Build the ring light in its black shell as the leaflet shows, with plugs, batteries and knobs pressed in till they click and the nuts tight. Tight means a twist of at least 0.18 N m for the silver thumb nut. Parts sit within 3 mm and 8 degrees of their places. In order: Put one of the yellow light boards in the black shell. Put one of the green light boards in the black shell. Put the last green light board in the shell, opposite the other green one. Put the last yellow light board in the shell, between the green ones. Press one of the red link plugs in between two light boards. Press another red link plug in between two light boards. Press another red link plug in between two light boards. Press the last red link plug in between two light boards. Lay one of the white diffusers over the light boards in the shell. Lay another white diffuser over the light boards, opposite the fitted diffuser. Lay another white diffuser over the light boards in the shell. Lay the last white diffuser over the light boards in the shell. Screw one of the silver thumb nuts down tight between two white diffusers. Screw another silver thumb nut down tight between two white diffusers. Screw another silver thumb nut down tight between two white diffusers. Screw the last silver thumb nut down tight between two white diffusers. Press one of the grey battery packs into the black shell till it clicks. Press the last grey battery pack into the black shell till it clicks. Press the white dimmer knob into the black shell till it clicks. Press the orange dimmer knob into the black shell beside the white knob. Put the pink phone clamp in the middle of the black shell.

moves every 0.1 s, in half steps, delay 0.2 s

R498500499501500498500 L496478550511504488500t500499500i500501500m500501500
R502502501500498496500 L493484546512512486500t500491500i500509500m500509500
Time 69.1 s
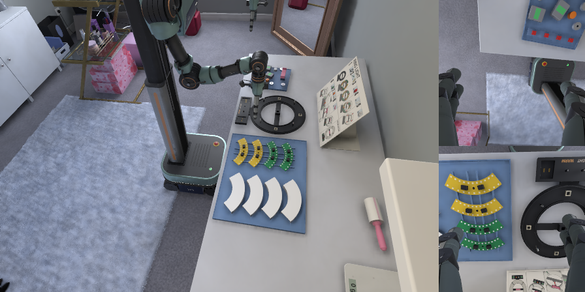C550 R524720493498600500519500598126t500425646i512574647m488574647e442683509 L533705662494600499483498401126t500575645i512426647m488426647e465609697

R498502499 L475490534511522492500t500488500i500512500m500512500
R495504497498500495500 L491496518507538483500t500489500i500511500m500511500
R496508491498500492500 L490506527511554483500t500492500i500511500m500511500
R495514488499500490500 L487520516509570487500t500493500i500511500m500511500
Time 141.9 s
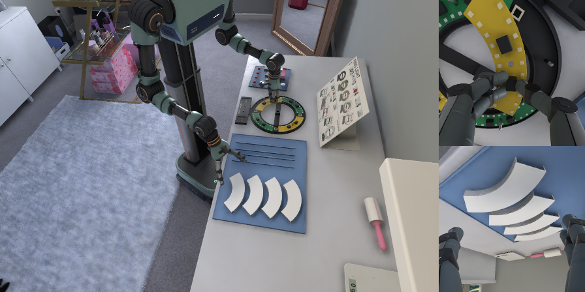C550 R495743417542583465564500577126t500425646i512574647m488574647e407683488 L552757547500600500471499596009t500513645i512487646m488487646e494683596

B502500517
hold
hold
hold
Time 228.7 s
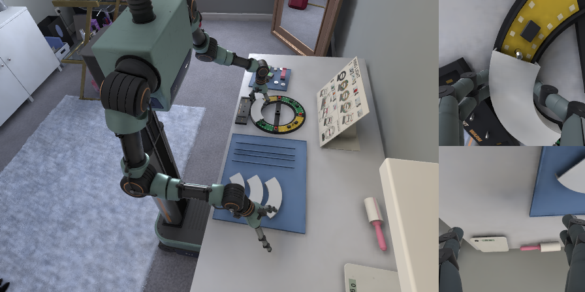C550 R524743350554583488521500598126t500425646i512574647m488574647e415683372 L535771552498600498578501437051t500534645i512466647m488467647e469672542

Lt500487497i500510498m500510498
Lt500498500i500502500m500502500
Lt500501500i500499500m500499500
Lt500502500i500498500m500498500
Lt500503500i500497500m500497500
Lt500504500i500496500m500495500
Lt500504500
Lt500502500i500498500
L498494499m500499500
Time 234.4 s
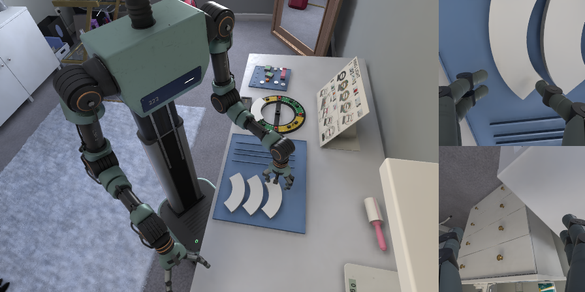C550 R448743309535583457577500563126t500425646i512574647m488574647e376683394 L539758405500600500409500542063t500540645i512461647m488460647e489685466

B502501463
B501501474
B501500485
hold
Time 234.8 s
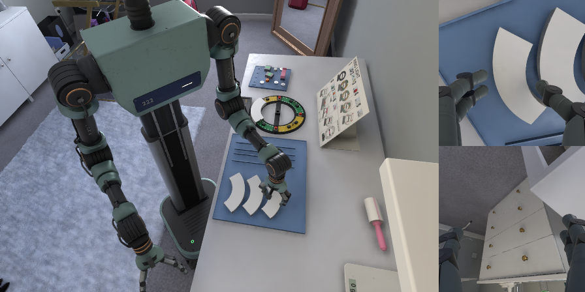C550 R428743307528583452586500551126t500425646i512574647m488574647e370683403 L533758388500600500417500556063t500540645i512461647m488460647e493685455

hold
hold
hold
L501508503
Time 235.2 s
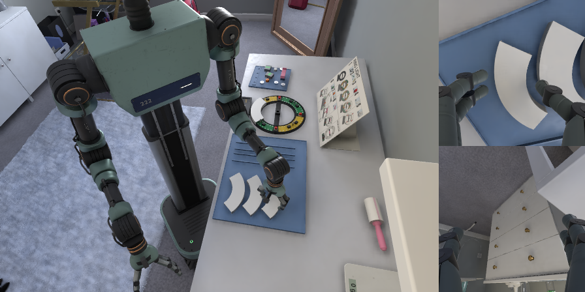C550 R425743307527583452587500549126t500425646i512574647m488574647e370683403 L532758386500600500418500557063t500540645i512461647m488460647e493685454

L504520502
L504532502
L504538502
L502538501500498500500
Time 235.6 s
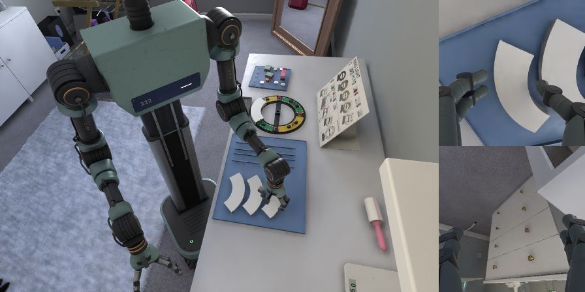C550 R426743307527583452587500549126t500425646i512574647m488574647e370683403 L532762386500600500418500557063t500540645i512461647m488460647e494685454

L500530500
L499522502
L499514502
L499506502
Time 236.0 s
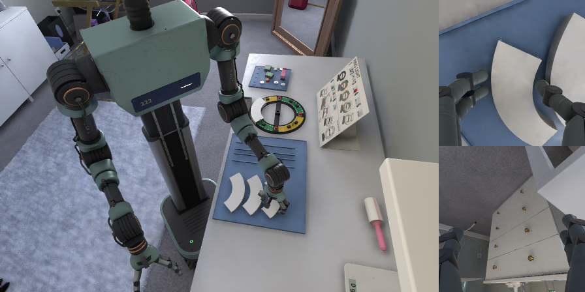C550 R426743307527583452587500549126t500425646i512574647m488574647e370683403 L533769386500600500417500556063t500540645i512461647m488460647e496685452

hold
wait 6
Lt500495500i500505500m500505500
hold
Lt500495500i500505500m500505500
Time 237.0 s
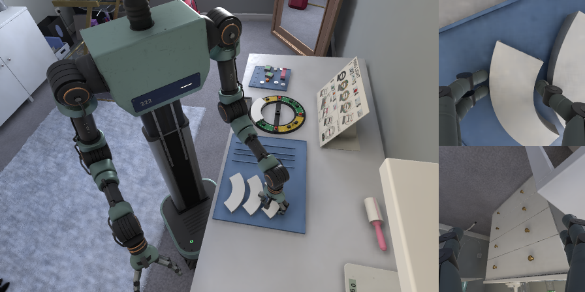C550 R426743307527583452587500549126t500425646i512574647m488574647e370683403 L533770386500600500417500556061t500540645i512461647m488461647e496685451

L500498500t500495500i500505500m500505500
Lt500500499i500505500m500501500
Lt500493499i500505499m500506499
L499498502t500485497i500510498m500511498
Lt500478495i500514497m500516497
hold
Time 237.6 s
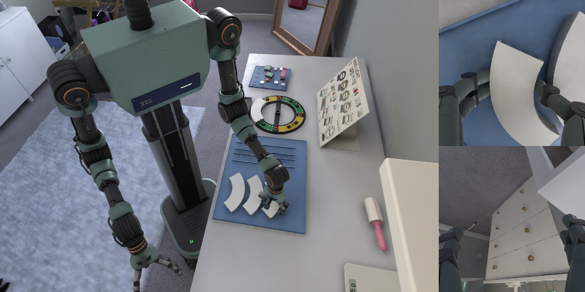C550 R426743307527583452587500549126t500425646i512574647m488574647e370683403 L533770386500600500417500556051t500535645i512466647m488466647e496685451

Lt500479494i500516496m500517496
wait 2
L499494502
L499486502
L501468503
L504446505500502500500
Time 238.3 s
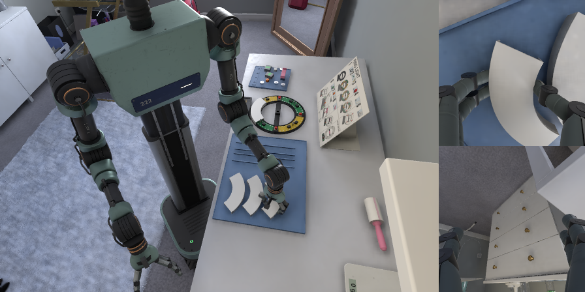C550 R426743307527583452587500549126t500425646i512574647m488574647e370683403 L533769386500600500417500556050t500534645i512467646m488466647e496685451

L528438515500512500500
L565450531500526500500
L598470546500536500500
L615486553499540502500
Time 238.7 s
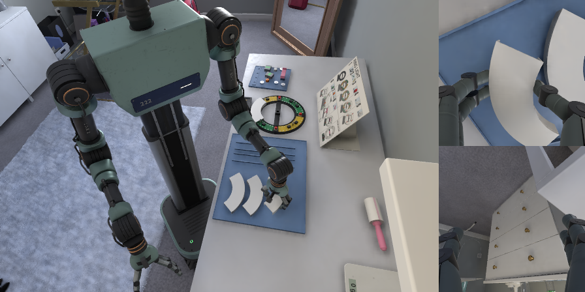C550 R425743307527583452587500549126t500425646i512574647m488574647e370683403 L537759388500600500421501561050t500534645i512467646m488466647e496685455

L611496551501536503500
L597498543500530500500
L569498533501522498500
L548496524501514498500
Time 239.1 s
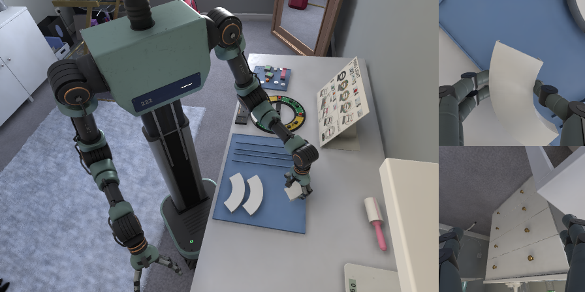C550 R426743307527583452587500549126t500425646i512574647m488574647e370683403 L563756399499600500443500582050t500534645i512467646m488466647e519680463

L528496515500508500500
hold
hold
hold
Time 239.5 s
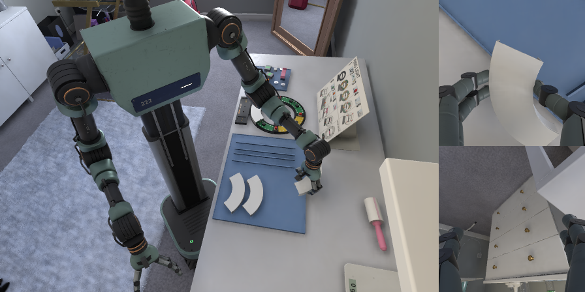C550 R426743307527583452587500549126t500425646i512574647m488574647e370683403 L570756403499600500449500586050t500534645i512467646m488466647e524678465

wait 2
B496505508
B489515522
B480525538
B473533551
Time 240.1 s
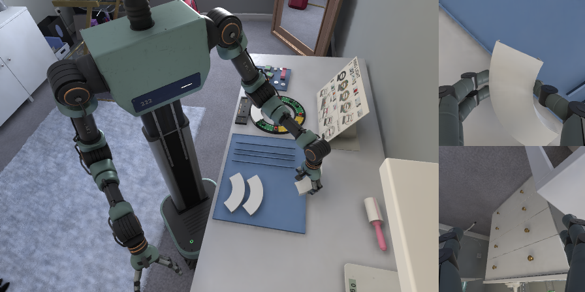C550 R428744308528584453586500551126t500425646i512574647m488574647e372683404 L571756406500600500447500585050t500534645i512467646m488466647e525678470

B467540562
B464543567
B462545571
B463543569
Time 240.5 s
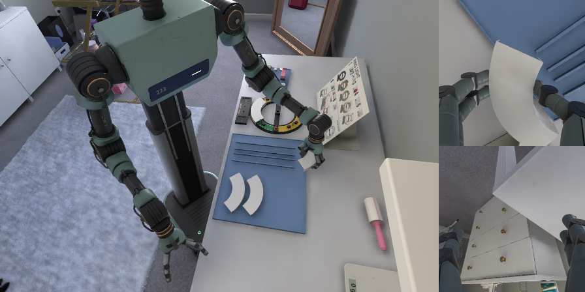C550 R457743329535583457577500564126t500425646i512574647m488574647e387683415 L582756448499600500434500575050t500534645i512467646m488466647e526678507

B466539563
B472533552
L497496496501500498500 B480525539
B488515525
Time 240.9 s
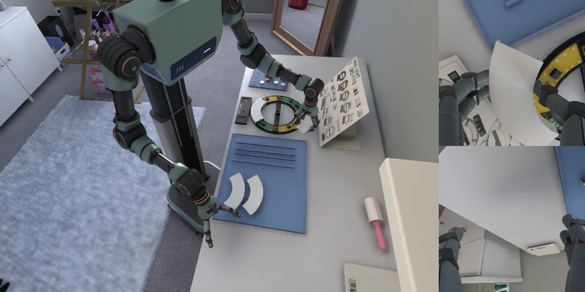C550 R487743359543583465563501578126t500425646i512574647m488574647e400683428 L586756500499600499421500561050t500534645i512467646m488466647e520678544

hold
hold
hold
hold
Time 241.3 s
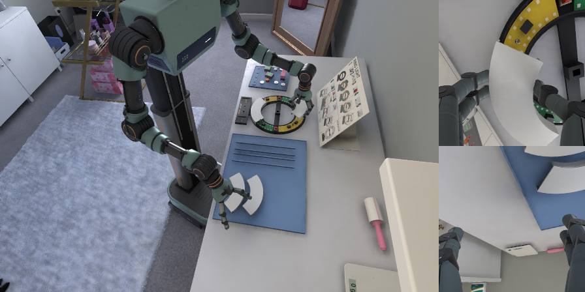C550 R494742369545583467558501581126t500425646i512574647m488574647e403683431 L585756516500600499417500556050t500534645i512467646m488466647e517678552

hold
hold
hold
hold
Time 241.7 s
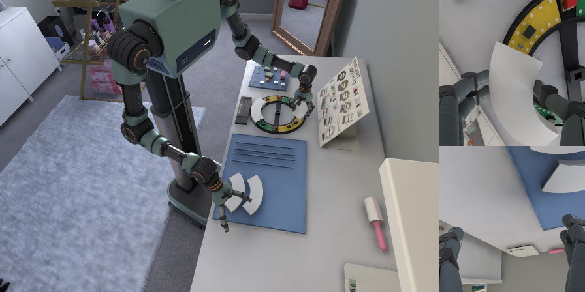C550 R494743368545583468558500581126t500425646i512574647m488574647e403683431 L585756515500600500417500556050t500534645i512467646m488466647e517678552

hold
hold
L497508501502500496500
L496520503505500496500
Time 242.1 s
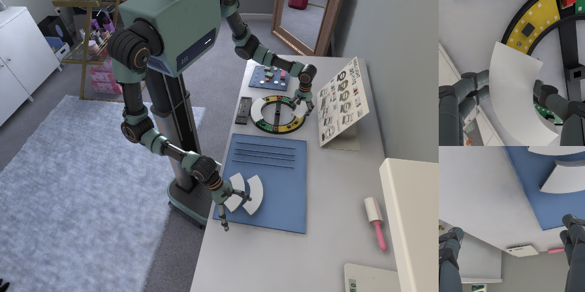C550 R494743368545583468558500581126t500425646i512574647m488574647e403683431 L585756515500600500417500556050t500534645i512467646m488466647e517678552

L496522503
L498516499
L498508499501500498500
hold
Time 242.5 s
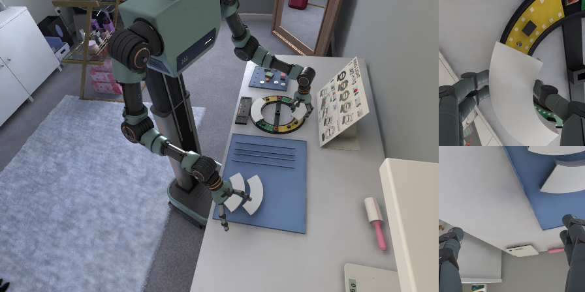C550 R494743368545583468558500581126t500425646i512574647m488574647e403683431 L585760515502600502417500556050t500534645i512467646m488466647e516679550

hold
hold
hold
hold
L499500502
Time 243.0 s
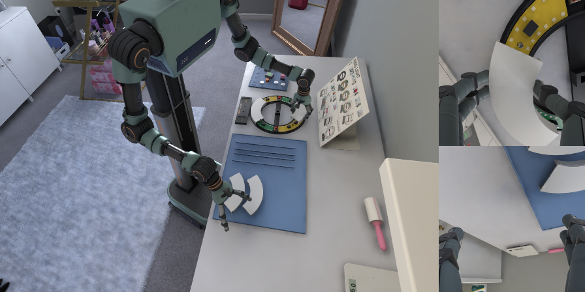C550 R494743368545583468558500581126t500425646i512574647m488574647e403683431 L585761515502600502417501556050t500534645i512467646m488466647e516679549

L501504503
L501506503
L499508502
L497510501
L497510501
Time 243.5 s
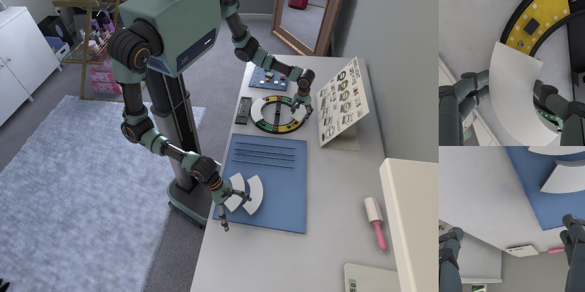C550 R494743368545583468558500581126t500425646i512574647m488574647e403683431 L585762515502600502417501556050t500534645i512467646m488466647e517679549

L498508499
L498508499
L497510501
L497510501
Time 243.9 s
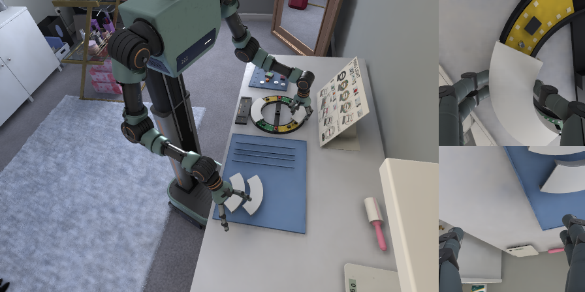C550 R494743368545583468558500581126t500425646i512574647m488574647e403683431 L585765515502600502417501556050t500534645i512467646m488466647e517679547

L498508499
L498508499
L499508502
L499510502
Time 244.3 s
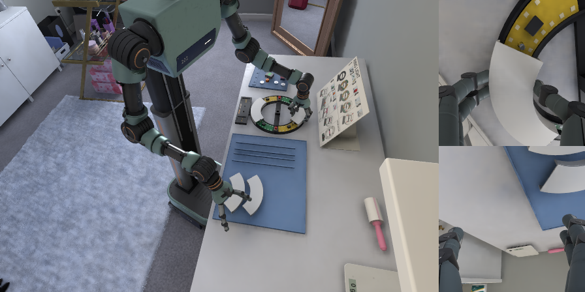C550 R494743368545583468558500581126t500425646i512574647m488574647e403683431 L585767515502600502417501556050t500534645i512467646m488466647e517679546

L499510502
L497508501
L497504501
hold
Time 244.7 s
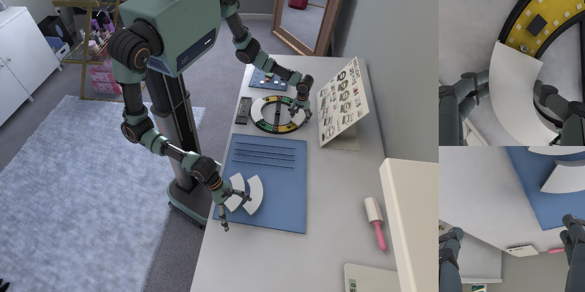C550 R494743368545583468558500581126t500425646i512574647m488574647e403683431 L585770516502600502417501556050t500534645i512467646m488466647e518679545

hold
Lt500487497i500510498m500510498
Lt500498500i500502500m500502500
L500498500t500501500i500499500m500499500
Lt500502500i500498500m500498500
Lt500503500i500497500m500496500
Lt500503500i500496500m500496500
Lt500503500
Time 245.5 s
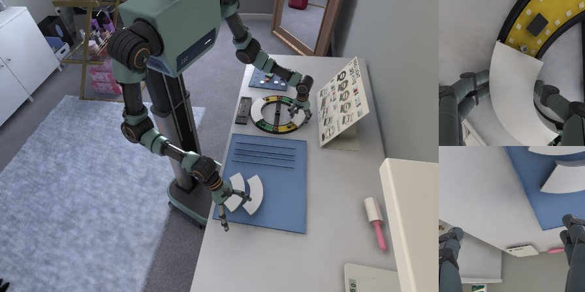C550 R494743368545583468558500581126t500425646i512574647m488574647e403683431 L585771515502600502417501556055t500537645i512465646m488464647e518679545

hold
L497496501
L497488501i500499500
L497474501
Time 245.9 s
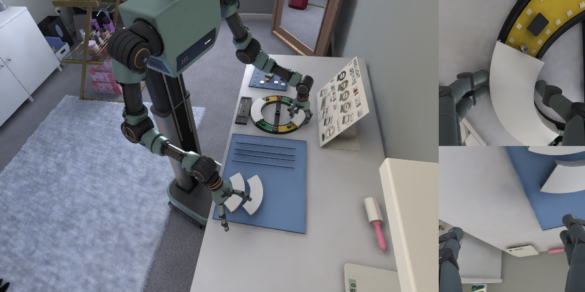C550 R494743368545583468558500581126t500425646i512574647m488574647e403683431 L585770515502600502417501556061t500540645i512461646m488461647e518679545

L497454496500498500500
L488444480500486500500
L473450445497462501500
L457466411496442503500
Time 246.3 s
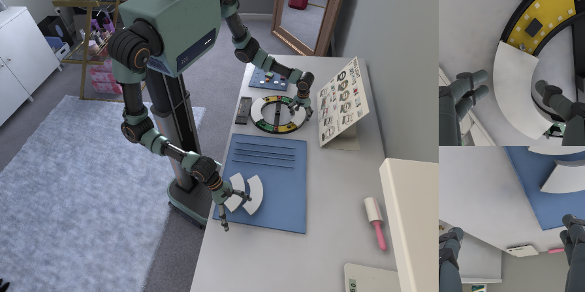C550 R494743368545583468558500581126t500425646i512574647m488574647e403683431 L584762514503600502415501553062t500540645i512461646m488461647e516680548

L450482394499428502500
L451494392499426502500
L456498404497434501500
L465498429497448501500
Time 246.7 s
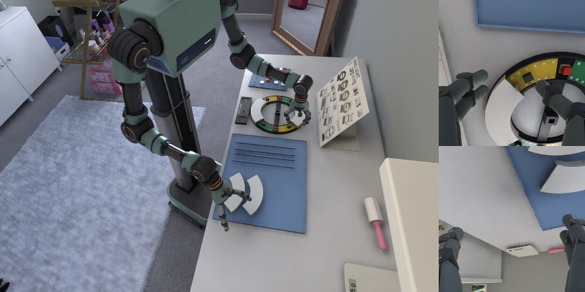C550 R494743368545583468558500581126t500425646i512574647m488574647e403683431 L575758492500600501400500506062t500540645i512461646m488461647e509683534

L474498452498464499500
L484498471498478499500
L493498487500490500500
hold
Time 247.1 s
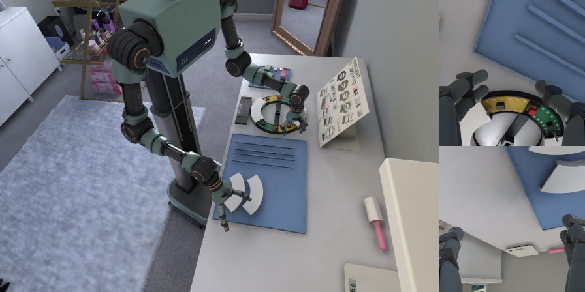C550 R494743368545583468558500581126t500425646i512574647m488574647e403683431 L569758480500600500403500477062t500540645i512461646m488461647e505683525

hold
hold
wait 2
L498498504
hold
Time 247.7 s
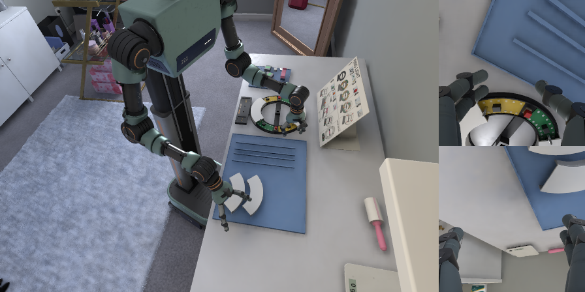C550 R494743368545583468558500581126t500425646i512574647m488574647e403683431 L569758480500600500403500476062t500540645i512461646m488461647e505683525

hold
hold
B500500498
L499498502 B500500492
B500500482
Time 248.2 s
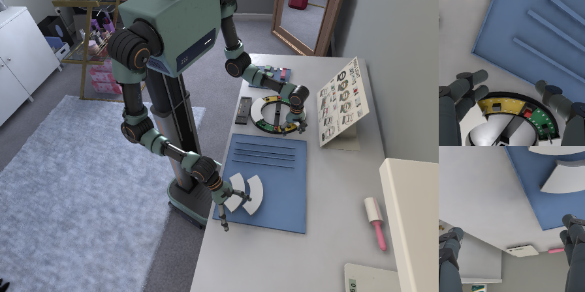C550 R494743368545583468558500581126t500425646i512574647m488574647e403683431 L569758480500600500403500476062t500540645i512461646m488461647e505683525

B499500471
B499500460
B499500450
B499500442
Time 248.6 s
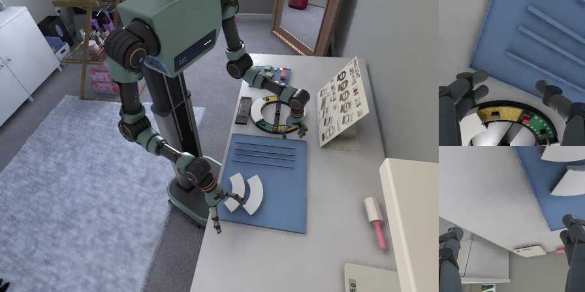C550 R486743365542583465563500577126t500425646i512574647m488574647e400683433 L568758472500600500402500482062t500540645i512461646m488461647e506683522

B498500435
B498499428
B499499424
B499500423
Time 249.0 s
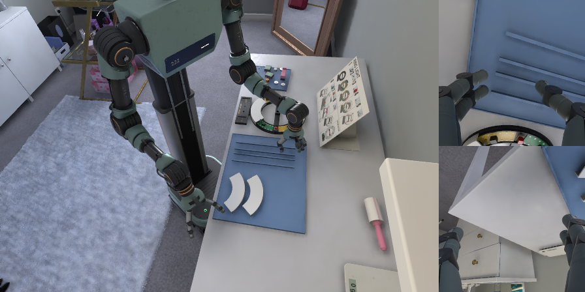C550 R457743358534583457578500562126t500425646i512574647m488574647e386683445 L559758446500600500400500503062t500540645i512461646m488461647e510683507

B498500419
B498500420
B499500424
B499500426
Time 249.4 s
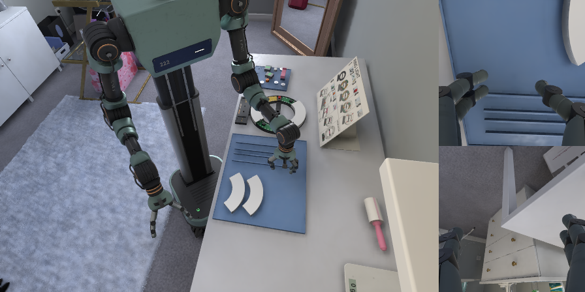C550 R423743359523583450591500542126t500425646i512574647m488574647e375683459 L544758420500600500404500527062t500540645i512461646m488461647e510683491

B498499430
B498499439
B499500444
B499500455
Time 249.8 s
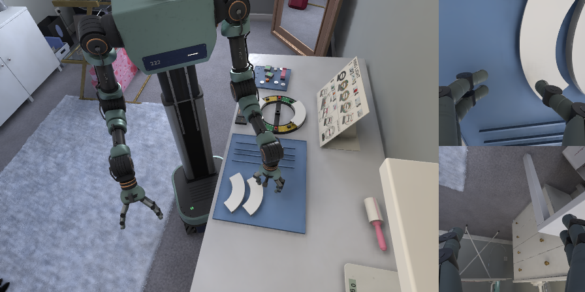C550 R398743365513583447597500525126t500425646i512574647m488574647e370683470 L527758402500600500410500544062t500540645i512461646m488461647e508683480

B499500463
B500500475
B500500485
L502500501
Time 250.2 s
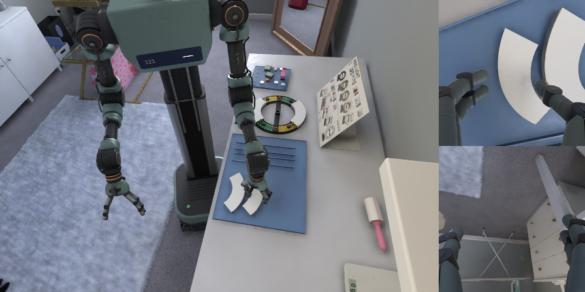C550 R380743372506583445599500511126t500425646i512574647m488574647e366683482 L513757392500600500417500556062t500540645i512461646m488461647e504683469

hold
hold
hold
hold
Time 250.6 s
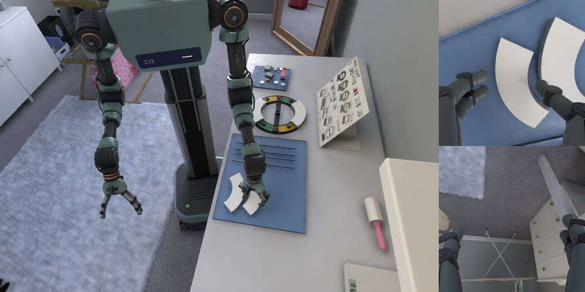C550 R379743373506583445599500510126t500425646i512574647m488574647e366683483 L513758391500600500418500557062t500540645i512461646m488461647e504683469

hold
L500508500
L498518499
L496530498
L498538499
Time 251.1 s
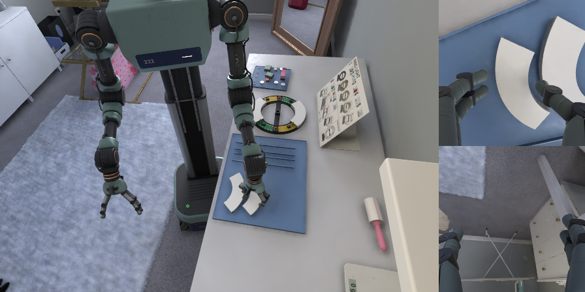C550 R379743373506583445599500510126t500425646i512574647m488574647e366683483 L513759391500600500418500557062t500540645i512461646m488461647e504683468

L500538500
L500532500
L499522502
L501512503
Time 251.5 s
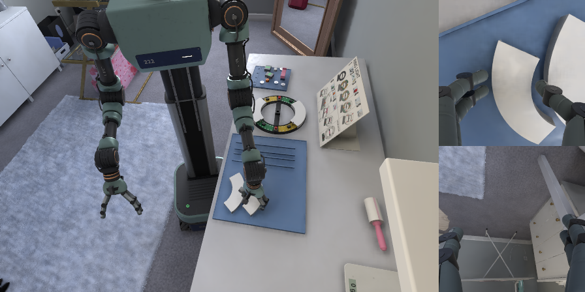C550 R379743373506583445599500510126t500425646i512574647m488574647e366683483 L512768390500600500418500557062t500540645i512461646m488461647e504682465

L502504501
hold
hold
hold
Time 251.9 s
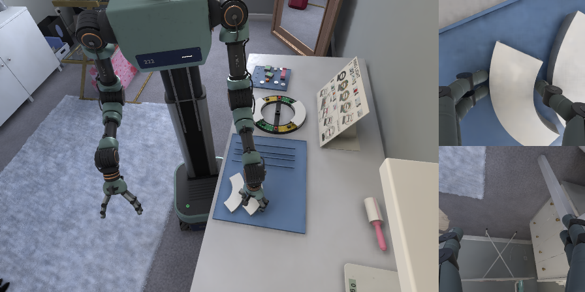C550 R379743373506583445599500510126t500425646i512574647m488574647e366683483 L512770390500600500418500557062t500540645i512461646m488461647e504682464

hold
L499498502
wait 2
Lt500495500i500505500m500505500
hold
Lt500495500i500505500m500505500
Lt500495500i500505500m500505500
Lt500499500i500501500m500501500
Lt500492499i500505499m500506499
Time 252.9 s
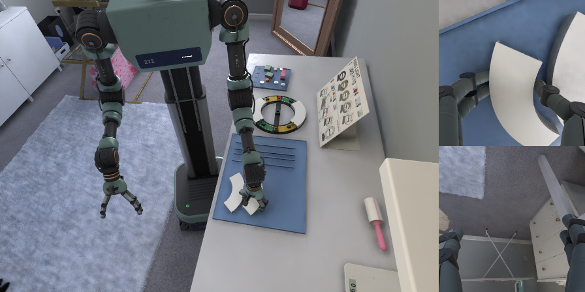C550 R379743373506583445599500510126t500425646i512574647m488574647e366683483 L512770390500600500418500557052t500535645i512466646m488465647e504682464

Lt500485497i500511498m500512498
Lt500479495i500515497m500516496
Li500515497
Lt500479495i500517497m500517497
Li500516497
hold
L500494500
L500488500
L501472503
L501452507
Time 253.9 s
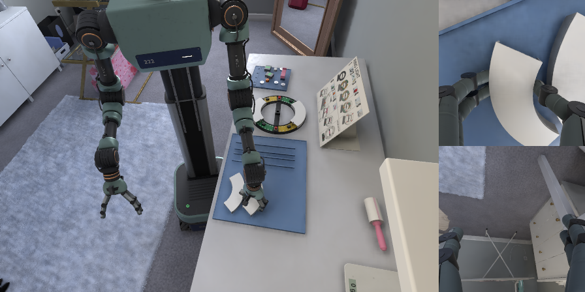C550 R379743373506583445599500510126t500425646i512574647m488574647e366683483 L512769390500600500418500557051t500534645i512466646m488466647e504682464

L504442527500512500500
L511446560500528500500
L520464590500544500500
L521482609500556500500
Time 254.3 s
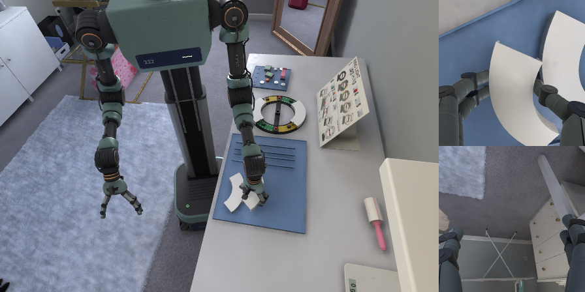C550 R379743372506583445599500510126t500425646i512574647m488574647e366683483 L513758396501600500424501564051t500534645i512466646m488466647e505684474

L523496617502562501500
L523500617502564501500
L522500614500564500500
L523500617500566500500
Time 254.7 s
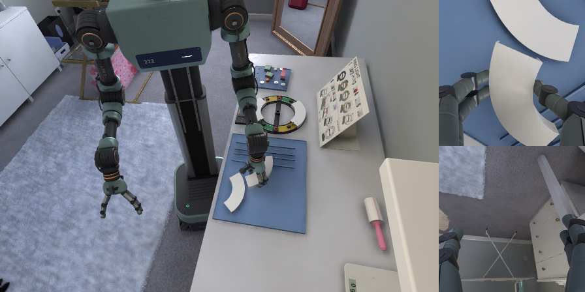C550 R379743373506583445599500510126t500425646i512574647m488574647e366683483 L518756417500600499453501588051t500534645i512466646m488466647e509684492

L525500618500568500500
L523500617500570500500
L522500614500572500500
L522500614500572500500
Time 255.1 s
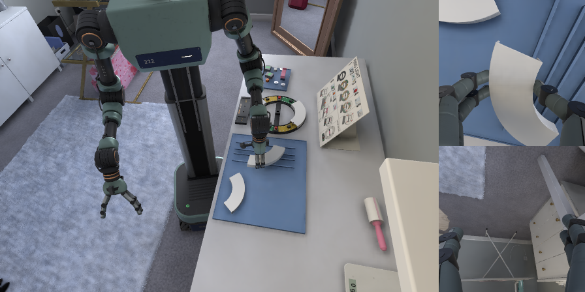C550 R379743373506583445599500510126t500425646i512574647m488574647e366683483 L523756442500600499502501600051t500534645i512466646m488466647e519677516

L521500609501570498500
L517498591501560498500
L513498568500544500500
L509498546500530500500
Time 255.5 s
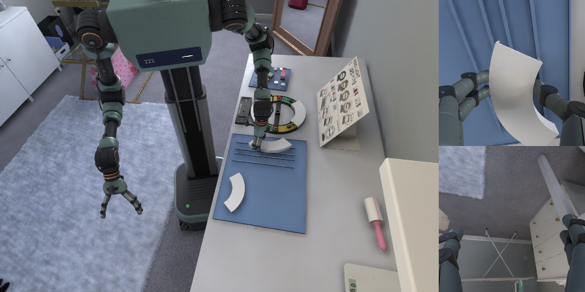C550 R379743373506583445599500510126t500425646i512574647m488574647e366683483 L528756468500600499556501583051t500534645i512466646m488466647e533657536

L505500528502518501500
hold
L501498503
L500498500
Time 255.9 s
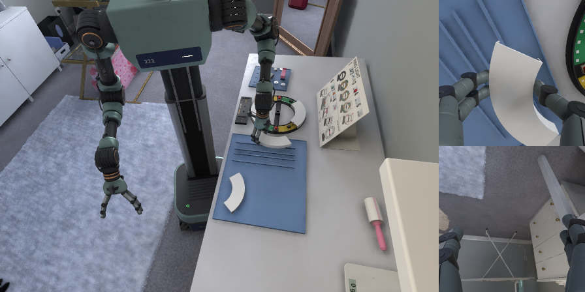C550 R379743373505583445599500510126t500425646i512574647m488574647e366683483 L529756475499600500568501573051t500534645i512466646m488466647e537652539

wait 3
L500500500
hold
L498498499498500499500
hold
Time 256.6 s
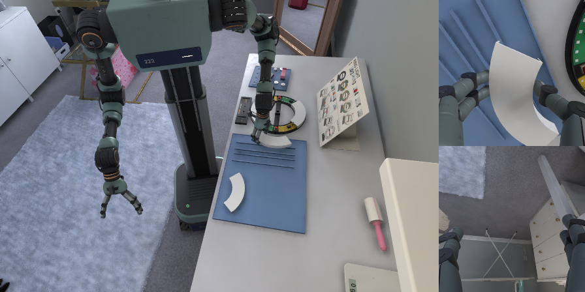C550 R379743373505583445599500510126t500425646i512574647m488574647e366683483 L529757474499600500568501573051t500534645i512466646m488466647e537652539

hold
B499501501
B492506509
B480514524
